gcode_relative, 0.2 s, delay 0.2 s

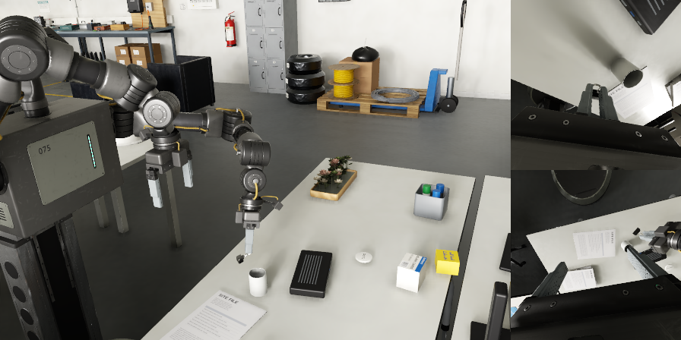R 456 31 367, 0 0 -100, 0 100 0, 110. L 523 246 91, 5 -33 -94, 55 -78 30, 13. Camera 1142 -739 841, -46 79 -39, 87 48 -6

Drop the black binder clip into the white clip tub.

T2 G91 G1 X5.9 Y-4.0 Z9.3 A5.2 B-7.7 C-9.1 S0.0
